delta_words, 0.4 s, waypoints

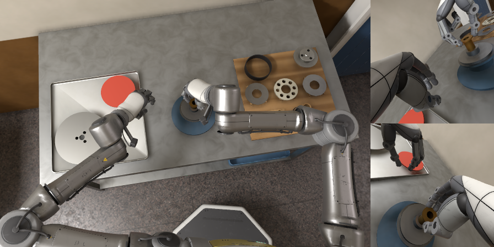R 16 1005 394, -3 100 0, -69 -2 72, 29, tips 14 25 134, 26 70 136, 7 71 135, -11 47 60. L -155 1025 385, 18 94 29, -49 34 -80, 22, tips 15 -32 134, 25 -70 136, 6 -69 136, -11 -70 131. Base. Camera 1138, -1 95 30, 100 2 0

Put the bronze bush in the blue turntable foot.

R right 1 down 5 close 15t501510498i499494498m500495498r500499500 L right 0t500500500i500501500m500500500r500500500 B500500500
